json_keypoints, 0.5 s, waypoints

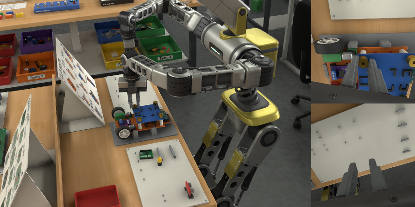R 378 -342 151, 0 0 -100, -19 -98 0, 23. L 442 -64 90, 0 0 -100, -94 34 0, 18. Base. Camera 769 1293 948, -25 -81 -53, -95 32 -5
{"right": {"points": [377.6, -341.9, 271.1, 381.9, -321.2, 151.1, 374.0, -363.3, 151.2]}, "left": {"points": [442.5, -64.4, 209.7, 424.5, -58.0, 89.7, 460.4, -70.8, 89.7]}, "base": [0.0, 0.0, 0.000]}

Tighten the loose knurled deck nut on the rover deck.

{"right": {"points": [377.7, -341.7, 271.3, 381.8, -320.2, 151.4, 374.4, -362.4, 151.2]}, "left": {"points": [442.2, -64.4, 209.3, 440.5, -48.6, 89.3, 443.8, -80.4, 89.3]}, "base": [-0.1, -0.1, -0.001]}
